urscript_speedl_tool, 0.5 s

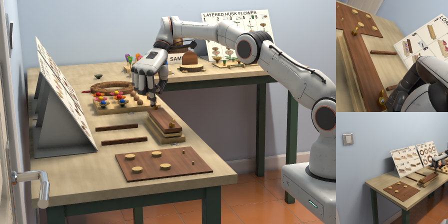R -67 493 1972, -4 100 -6, -57 -7 -82, 0, tips 30 62 114, 24 71 178, 9 62 106, -14 57 94, -32 55 85. Base. Camera 562, -1 26 97, 100 3 0

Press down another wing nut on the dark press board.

speedl(in_tool([0.027, 0.066, -0.055, 0.00, 0.00, 0.02]), a=5)
rq_move(255)
set_thumb([0.000, 0.000, 0.000])
set_index([-0.005, 0.029, 0.015])
set_middle([0.000, 0.000, 0.000])
set_ring([0.000, 0.000, 0.000])
set_little([0.000, 0.000, 0.000])
set_base([-0.001, 0.000, -0.002])
